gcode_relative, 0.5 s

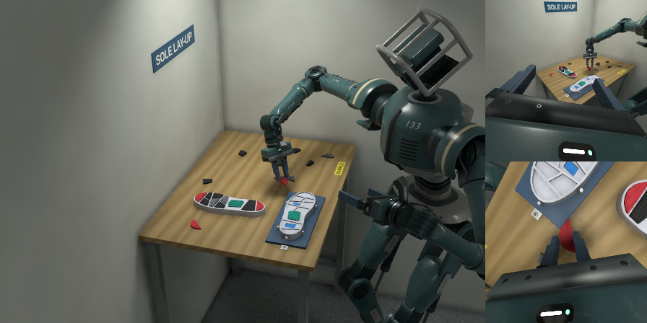R 331 -367 75, -6 32 -95, 99 14 -1, 27. L 427 207 341, 18 -98 -7, -94 -15 -31, 110. Base. Camera 1263 1256 1179, -37 -79 -49, -89 45 -4

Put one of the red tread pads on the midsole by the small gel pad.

T1 G91 G1 X-28.2 Y65.4 Z-0.2 A0.1 B0.2 C20.0 S23.6
